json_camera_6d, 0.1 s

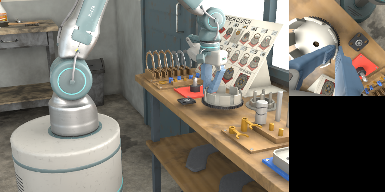R 222 -18 1260, 3 94 34, -64 -24 73, 6. Base. Camera 437, -3 -95 -31
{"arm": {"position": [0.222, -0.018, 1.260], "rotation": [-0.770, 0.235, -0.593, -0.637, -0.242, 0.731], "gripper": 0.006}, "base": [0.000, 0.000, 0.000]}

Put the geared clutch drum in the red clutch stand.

{"arm": {"position": [0.208, -0.062, 1.295], "rotation": [-0.768, 0.237, -0.595, -0.639, -0.231, 0.733], "gripper": 0.000}, "base": [0.000, 0.000, 0.000]}
